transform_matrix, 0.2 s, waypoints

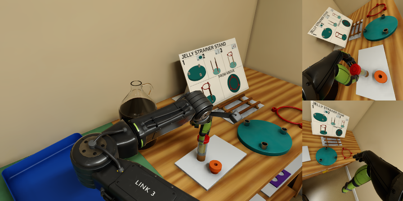R 479 -113 402, 0 0 -100, 100 0 0, 96, tips 15 -12 123, 21 106 124, 4 106 125, -13 107 122, -28 104 102. L 488 274 116, 1 0 -100, -98 19 -1, 33, tips 14 -21 124, 24 -70 126, 5 -69 125, -10 -43 56, -22 -42 51. Base. Camera -123 326 639, 83 18 -53, 19 -98 -3
right matrix: 0.000 1.000 -0.002 0.479 1.000 0.000 -0.001 -0.113 -0.001 -0.002 -1.000 0.402; gripper: 0.096; thumb: 0.015 -0.012 0.123; index: 0.021 0.106 0.124; middle: 0.004 0.106 0.125; ring: -0.013 0.107 0.122; little: -0.028 0.104 0.102
left matrix: -0.186 -0.982 0.014 0.488 -0.982 0.186 0.002 0.274 -0.004 -0.013 -1.000 0.116; gripper: 0.033; thumb: 0.014 -0.021 0.124; index: 0.024 -0.070 0.126; middle: 0.005 -0.069 0.125; ring: -0.010 -0.043 0.056; little: -0.022 -0.042 0.051
base: 0.000 0.000 0.000

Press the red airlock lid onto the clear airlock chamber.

right matrix: 0.000 1.000 -0.002 0.478 1.000 0.000 0.000 -0.113 0.000 -0.002 -1.000 0.402
left matrix: -0.188 -0.982 0.000 0.485 -0.982 0.188 0.007 0.276 -0.007 0.002 -1.000 0.103; gripper: 0.018; thumb: 0.021 -0.063 0.107; index: 0.021 -0.045 0.117; middle: 0.005 -0.049 0.117; ring: -0.010 -0.042 0.056; little: -0.021 -0.040 0.052
